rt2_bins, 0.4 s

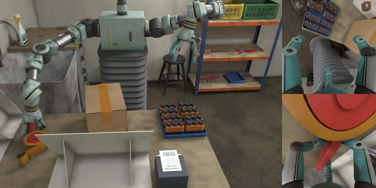R 603 -452 868, -3 -23 -97, 17 -96 22, 69, tips 0 -27 143, 29 13 145, -61 33 150. L 413 309 1191, 16 -24 -96, 83 -49 27, 138, tips 0 77 147, 66 -38 147, -67 -39 148. Base. Camera 1576 86 1695, -85 2 -53, 2 100 0

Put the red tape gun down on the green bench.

0 128 128 128 128 128 128 127 128 128 128 128 128 128 137 123 128 128 128 128 128 128 128 65 128 122 128 118 134 128 137 133 128 128 128 128
